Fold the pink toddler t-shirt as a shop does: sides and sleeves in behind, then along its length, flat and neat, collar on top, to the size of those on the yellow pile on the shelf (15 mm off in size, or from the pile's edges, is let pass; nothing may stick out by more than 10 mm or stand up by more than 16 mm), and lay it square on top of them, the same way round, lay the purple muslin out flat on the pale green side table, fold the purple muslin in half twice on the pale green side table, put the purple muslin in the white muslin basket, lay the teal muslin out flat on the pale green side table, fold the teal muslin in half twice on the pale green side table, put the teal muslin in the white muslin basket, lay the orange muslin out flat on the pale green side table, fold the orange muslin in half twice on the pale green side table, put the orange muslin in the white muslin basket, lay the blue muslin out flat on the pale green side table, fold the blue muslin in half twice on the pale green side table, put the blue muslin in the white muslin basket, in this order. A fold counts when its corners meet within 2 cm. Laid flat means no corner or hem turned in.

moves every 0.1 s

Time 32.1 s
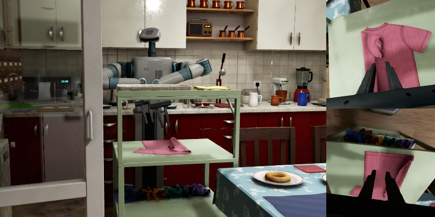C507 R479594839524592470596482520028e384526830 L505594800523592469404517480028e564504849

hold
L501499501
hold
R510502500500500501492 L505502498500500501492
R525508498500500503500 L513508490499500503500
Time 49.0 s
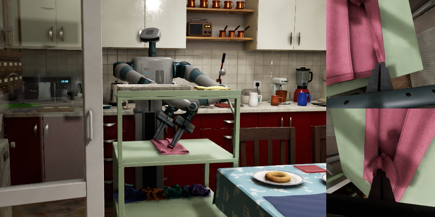C507 R514619779454577456580557517003e473533838 L487620838454577456420443483003e600547873

R502499502
hold
L499499500
hold
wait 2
R499499501500500499526 L499499501500500500525
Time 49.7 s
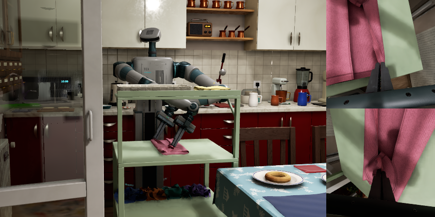C507 R515619779454577456580557517003e473533839 L488620838454577456420443483003e600547873

hold
hold
R498498501500500500500
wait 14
R499499501
hold
hold
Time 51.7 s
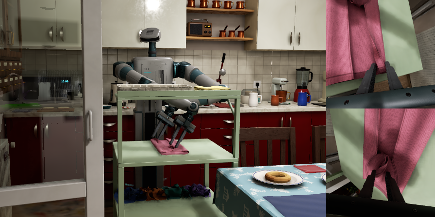C507 R515619779454577456580557517029e473533838 L488620838454577456420443483028e600547873

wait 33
R501491504501500495500 L502491504500500496500
R504482507502500491500 L505483507501500491500e491475483
R506474510503500487500 L507475510502500487500
R506473511503500486500 L507474511503500486500
R504480508503500489500 L506481509502500489500
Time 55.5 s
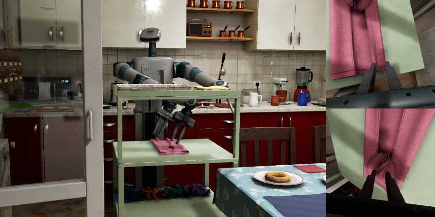C507 R517613781464583457586547518029e465526833 L490614840463582457414452482028e596538868

R502488505
hold
hold
hold
hold
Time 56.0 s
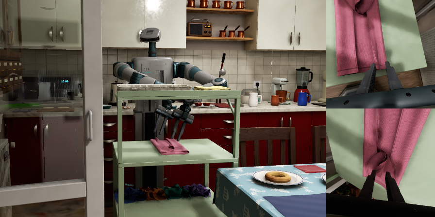C507 R518610782468585459589542519029e462524831 L491611842467585458412457482028e594535865

hold
hold
L499499500
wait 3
R492499498501500494492 L497499494502500493492
R485499494502500488500 L495498487503500487500
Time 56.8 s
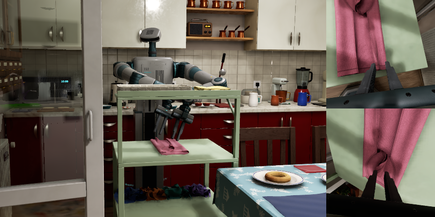C507 R517610782470586459590540519021e461524831 L491611841470586458410460481020e594534865

R478499491503501483492 L493498481504500482500
R475500490504501481500 L492498479504500481492
R476500491504500481494 L494498479504500481500
R478499491504500481500 L496498480504500481495
R478499491504500481497 L496498480504500480500
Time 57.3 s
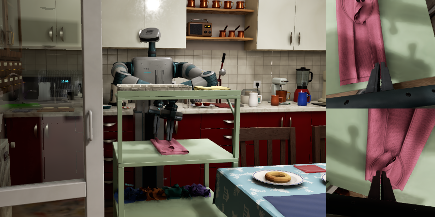C507 R508610777493593464597515520000e437523824 L489611832493593464403485480004e575523853

R478500491504500482500 L496499481504500481497e450480483
R483509491503500486500 L496507484503500486500e463491489
R489518492501500492500 L498517488e479504495
R496526493 L502526492e490514499
R500527493 L504528495e496518501
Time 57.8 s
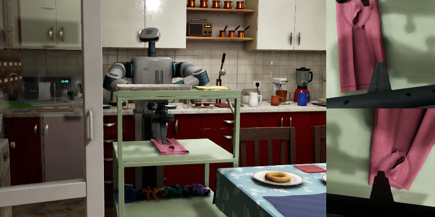C507 R503616774507594466598500520000e421527824 L487617826508594467402501480000e561521849

R506520497 L504521501e500516502
R512511501 L503512510e503511502
R517503504 L502504515
R520500506 L503500518
R521499506 L504500519
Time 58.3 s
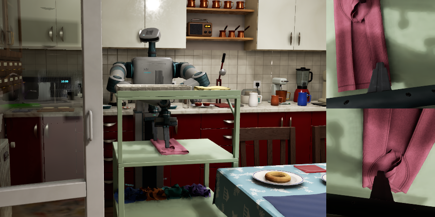C507 R508620774507594466598500520000e426531825 L489621830507594467402500480000e561525850

R521499506 L504501519
R521499506 L504501519
R520499506 L504501519
R520499506 L506500517
R518499506 L508499515
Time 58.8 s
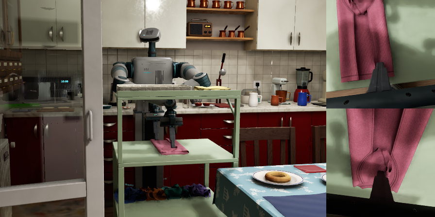C507 R516620776507594466598500520000e434531825 L491622837507594467402500480000e563526850

R519499506 L511499512
R518499506 L511499512
R519499506 L512500512
R518499506 L511499512
R518499506 L511499512
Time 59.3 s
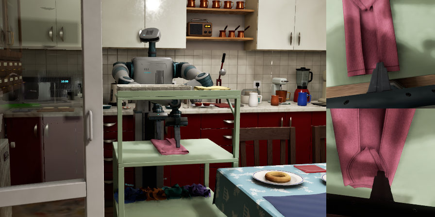C507 R524621778507594466598500520000e441532827 L495622841507594467402500480000e567526851

R518498506 L511499512
R518498506 L512499512
R517497507 L512498512
R507488512 L513489510
R495478518 L514478508
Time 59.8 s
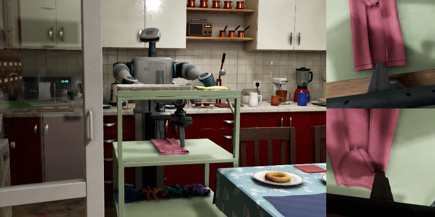C507 R530619781507594466598500520000e447532828 L500620845507594467402500480000e571526853

R485469523 L515470507
R481466526 L514466507
R480465527 L515466507
R481467525 L514467506
R486476519 L511476505
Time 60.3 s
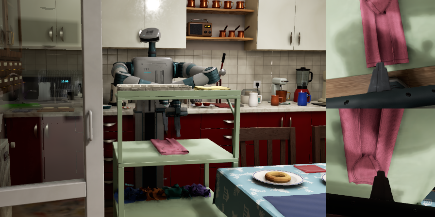C507 R523606790507594465598500520000e437524824 L506607848507594466402500480000e578517854

R492486511
hold
hold
hold
hold
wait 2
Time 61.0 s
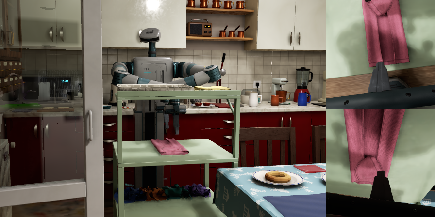C507 R522604792507594466598500520000e435521824 L507605848507594467402500480000e580514854

L500499501
hold
L501499501
hold
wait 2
R482498506503504497532 L508497505502497504532
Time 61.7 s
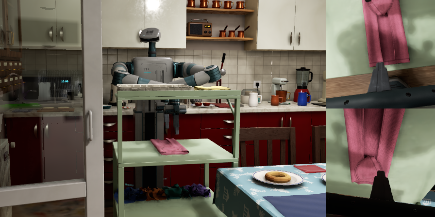C507 R522604792507594466598500520000e435521824 L508605848507594467402500480000e580514855

R464496510506507495500 L517496509503493507500
R448495513509510492500 L525494512504490510500e550499525
R444494515510511491500e432507501 L528494513505489511500e554497530
R443494515510511491500 L528493514505489512500
R443495515510511491500 L529493513505488512500
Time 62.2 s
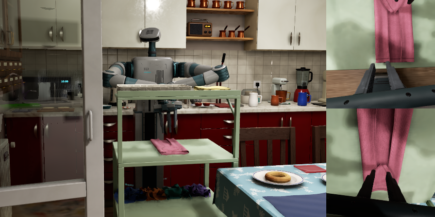C507 R504602796513596475599489507032e413523824 L516603852499596472406490468032e597513864

R443495515510511491500 L529493513505488512500
R443495515510511492500 L529493513505488512500
R443495515510511492500 L529493514505489512500
R446495515510512492500 L527494513505488512500
R462498518510514493500 L516498507506486511500
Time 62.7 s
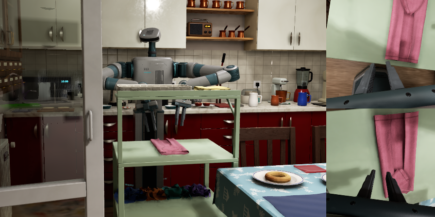C507 R481601802521597485597477490032e385524830 L528601857487597478415477452032e618514882

R482502520511517494500 L504502500507484510500
R497505521511518495500 L495506494508482508500
R504508521511519496500 L491507492508481508500e496508497
R505508522511519497500 L490507492508480508500
R506507523511520497500 L489507493508480508500
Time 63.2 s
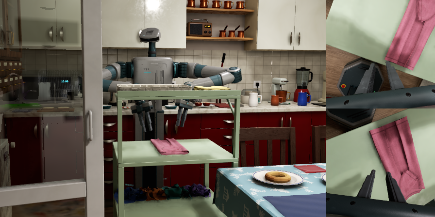C507 R478603810526596493589474463032e378528833 L528603855479596484433474431032e622517886

R506506523511520496500 L490507493508480508500
R506507523511520496500 L490507492508481508500
R506507523511519496500 L490507492508481508500
R506507523511519496500 L490507492509481508500
R506506523511519496500e497510504 L489506492508480508500
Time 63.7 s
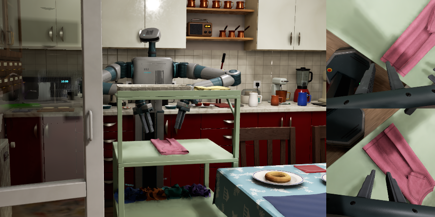C507 R480606819530595500574477436032e377533835 L524606852472595489457477413032e621522885

R506506522511520496500 L489507492508480508500
R506507523511520496500 L490507492508480507500
R506507523511520496500 L490507492508481508500
R506507522511519496500 L490507492508481508500
R506507522511519496500 L490507493508480508500e498512501
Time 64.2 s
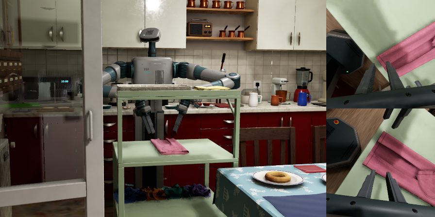C507 R483609827536593506552485416032e375538837 L520609848465593492485485402032e620528886

R506506522511519496500 L490507492508480508500
R506506523511520496500 L490507493508480508500
R506507523511520496500 L489507492508480508500
R507509522510518496500 L489508493508482507500
R511519517507513497500 L485518493506487505500
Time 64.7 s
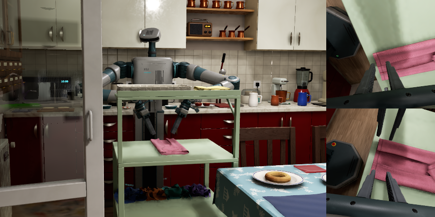C507 R485612836543590509526497404032e373544841 L516612845457590491514497401032e619533886

R515528512 L483528495503493503500
R513526507 L486526497
R508516504 L492516499
hold
R501501502500500500500
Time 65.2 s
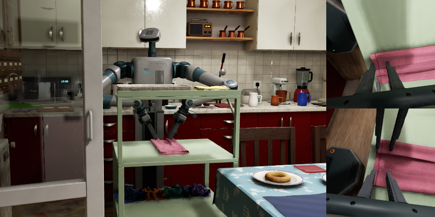C507 R490620839545589509520500402032e375551842 L511620843455589491520500402032e615540885

hold
R500499501
R500500501 L500500501
R500501501 L500501501
R500502501
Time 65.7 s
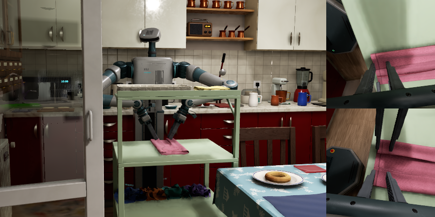C507 R490621839545589510520500402032e376551842 L511621843455589491520500402032e615540885

R500503501 L500502501
R500504501 L500502501
R500504501 L499503501
R500504501 L499502501
R500504501 L499502501
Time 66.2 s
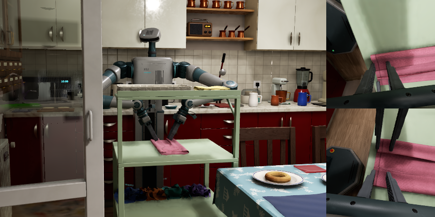C507 R490622839545589510520500402032e376552842 L511622843455589491520500402032e615541885

R499504501 L500502501
R499504501 L500502501
R499504500 L500502501
hold
L500501500
R500503501 L500501500
